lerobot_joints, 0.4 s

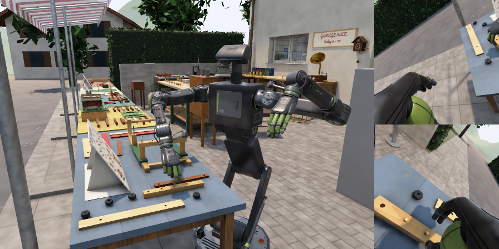R joints 89 18 -110 71 105 -33 -14, 575 10 67, 1 1 -100, 49 87 1, 41, tips 15 19 124, 23 75 125, 7 75 126, -10 40 66, -21 39 60. L joints 17 84 17 122 86 -89 26, 383 386 311, 0 -1 -100, -100 9 0, 96, tips 15 12 123, 21 -106 124, 4 -106 125, -13 -107 122, -28 -104 102. Torso joints 452. Base. Camera 1359 722 592, -75 -61 -25, -63 78 0
{"right_j1.pos": 88.8, "right_j2.pos": 18.1, "right_j3.pos": -109.7, "right_j4.pos": 71.1, "right_j5.pos": 104.6, "right_j6.pos": -33.2, "right_j7.pos": -14.1, "right_grip.pos": 43, "right_thumb_x.pos": 14.7, "right_thumb_y.pos": 18.8, "right_thumb_z.pos": 124.4, "right_index_x.pos": 23.2, "right_index_y.pos": 75.2, "right_index_z.pos": 125.4, "right_middle_x.pos": 6.5, "right_middle_y.pos": 75.2, "right_middle_z.pos": 125.7, "right_ring_x.pos": -9.8, "right_ring_y.pos": 40.0, "right_ring_z.pos": 65.9, "right_little_x.pos": -21.1, "right_little_y.pos": 38.7, "right_little_z.pos": 59.8, "left_j1.pos": 16.6, "left_j2.pos": 83.6, "left_j3.pos": 17.4, "left_j4.pos": 121.6, "left_j5.pos": 86.0, "left_j6.pos": -89.0, "left_j7.pos": 25.7, "left_grip.pos": 100, "left_thumb_x.pos": 15.1, "left_thumb_y.pos": 12.0, "left_thumb_z.pos": 123.1, "left_index_x.pos": 21.1, "left_index_y.pos": -105.7, "left_index_z.pos": 124.2, "left_middle_x.pos": 4.0, "left_middle_y.pos": -106.2, "left_middle_z.pos": 125.3, "left_ring_x.pos": -12.5, "left_ring_y.pos": -106.9, "left_ring_z.pos": 121.5, "left_little_x.pos": -28.1, "left_little_y.pos": -104.4, "left_little_z.pos": 102.2, "t1.pos": 452.4, "forward.pos": 0.0, "left.pos": 0.0, "turn_left.pos": 0.0}

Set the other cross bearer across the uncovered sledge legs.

{"right_j1.pos": 86.3, "right_j2.pos": 17.4, "right_j3.pos": -109.6, "right_j4.pos": 69.4, "right_j5.pos": 103.8, "right_j6.pos": -32.0, "right_j7.pos": -15.1, "right_grip.pos": 43, "right_thumb_x.pos": 14.9, "right_thumb_y.pos": 18.6, "right_thumb_z.pos": 124.3, "right_index_x.pos": 23.3, "right_index_y.pos": 75.6, "right_index_z.pos": 125.4, "right_middle_x.pos": 6.5, "right_middle_y.pos": 76.0, "right_middle_z.pos": 125.7, "right_ring_x.pos": -9.9, "right_ring_y.pos": 40.0, "right_ring_z.pos": 65.8, "right_little_x.pos": -21.3, "right_little_y.pos": 39.2, "right_little_z.pos": 59.4, "left_j1.pos": 16.6, "left_j2.pos": 83.6, "left_j3.pos": 17.3, "left_j4.pos": 121.6, "left_j5.pos": 86.0, "left_j6.pos": -88.9, "left_j7.pos": 25.7, "left_grip.pos": 100, "left_thumb_x.pos": 15.0, "left_thumb_y.pos": 12.0, "left_thumb_z.pos": 123.1, "left_index_x.pos": 21.1, "left_index_y.pos": -105.6, "left_index_z.pos": 124.2, "left_middle_x.pos": 4.0, "left_middle_y.pos": -106.2, "left_middle_z.pos": 125.3, "left_ring_x.pos": -12.6, "left_ring_y.pos": -106.9, "left_ring_z.pos": 121.5, "left_little_x.pos": -28.2, "left_little_y.pos": -104.4, "left_little_z.pos": 102.2, "t1.pos": 452.3, "forward.pos": 0.0, "left.pos": -0.1, "turn_left.pos": 0.0}
